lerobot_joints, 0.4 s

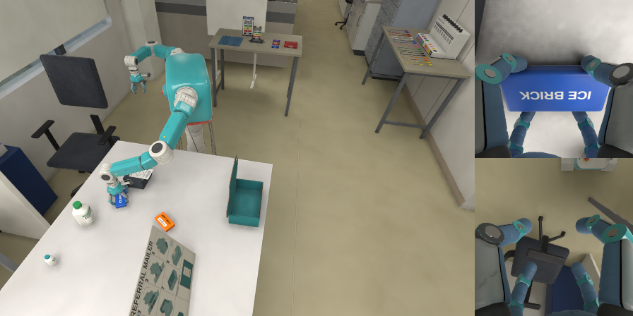R joints 56 68 -49 129 88 -98 25, 348 -270 1081, -1 -1 -100, 70 71 -2, 67, tips 0 -40 123, 40 0 123, 0 40 123, -40 0 123. L joints 35 67 -46 70 78 -73 -32, 448 546 896, 0 0 -100, -79 62 0, 76, tips 0 47 123, 46 0 123, 0 -42 123, -42 0 123. Torso joints 568. Base. Camera 10 1515 2097, -15 -69 -71, -98 20 2
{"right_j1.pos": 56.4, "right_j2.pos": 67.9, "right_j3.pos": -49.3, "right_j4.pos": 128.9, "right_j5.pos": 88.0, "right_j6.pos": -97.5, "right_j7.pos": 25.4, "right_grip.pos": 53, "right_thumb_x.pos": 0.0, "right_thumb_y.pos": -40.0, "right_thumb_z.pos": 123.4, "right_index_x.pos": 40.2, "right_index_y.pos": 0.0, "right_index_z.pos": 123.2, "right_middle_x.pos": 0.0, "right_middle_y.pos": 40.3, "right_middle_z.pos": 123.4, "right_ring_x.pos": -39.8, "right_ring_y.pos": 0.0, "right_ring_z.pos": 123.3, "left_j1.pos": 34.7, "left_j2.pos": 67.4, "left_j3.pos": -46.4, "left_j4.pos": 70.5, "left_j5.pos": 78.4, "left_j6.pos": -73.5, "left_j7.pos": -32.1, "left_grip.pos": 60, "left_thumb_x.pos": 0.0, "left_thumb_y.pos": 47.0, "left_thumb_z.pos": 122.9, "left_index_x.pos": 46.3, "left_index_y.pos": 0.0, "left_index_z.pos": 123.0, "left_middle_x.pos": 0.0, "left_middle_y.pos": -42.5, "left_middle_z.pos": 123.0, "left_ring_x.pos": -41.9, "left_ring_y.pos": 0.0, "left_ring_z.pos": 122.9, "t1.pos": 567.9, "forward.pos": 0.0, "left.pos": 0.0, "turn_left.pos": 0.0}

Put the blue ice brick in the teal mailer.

{"right_j1.pos": 56.4, "right_j2.pos": 67.9, "right_j3.pos": -49.3, "right_j4.pos": 128.9, "right_j5.pos": 88.0, "right_j6.pos": -97.5, "right_j7.pos": 25.4, "right_grip.pos": 53, "right_thumb_x.pos": 0.0, "right_thumb_y.pos": -40.4, "right_thumb_z.pos": 123.1, "right_index_x.pos": 39.8, "right_index_y.pos": 0.0, "right_index_z.pos": 123.1, "right_middle_x.pos": 0.0, "right_middle_y.pos": 40.8, "right_middle_z.pos": 123.6, "right_ring_x.pos": -39.5, "right_ring_y.pos": 0.0, "right_ring_z.pos": 123.2, "left_j1.pos": 35.4, "left_j2.pos": 70.0, "left_j3.pos": -45.2, "left_j4.pos": 73.8, "left_j5.pos": 79.5, "left_j6.pos": -76.0, "left_j7.pos": -30.8, "left_grip.pos": 49, "left_thumb_x.pos": 0.0, "left_thumb_y.pos": 31.6, "left_thumb_z.pos": 120.3, "left_index_x.pos": 22.3, "left_index_y.pos": 0.0, "left_index_z.pos": 118.2, "left_middle_x.pos": 0.0, "left_middle_y.pos": -18.4, "left_middle_z.pos": 117.2, "left_ring_x.pos": -19.1, "left_ring_y.pos": 0.0, "left_ring_z.pos": 117.2, "t1.pos": 568.0, "forward.pos": -0.3, "left.pos": 0.0, "turn_left.pos": 0.0}
